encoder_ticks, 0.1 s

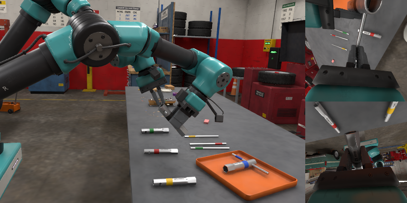R joints -15 59 54 -1 106 31, 679 -105 999, -60 11 -79, -17 -99 0, 25. L joints -28 36 105 -42 28 -42, 657 -6 1041, 40 -18 -90, -89 15 -43, 7. Camera 414 -835 1233, 25 94 -22, 97 -24 4
1882,2718,2662,2037,3253,2401,25,1728,2452,3243,1574,2369,1570,7

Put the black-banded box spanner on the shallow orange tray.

1882,2718,2662,2037,3253,2401,0,1712,2461,3239,1567,2371,1593,0
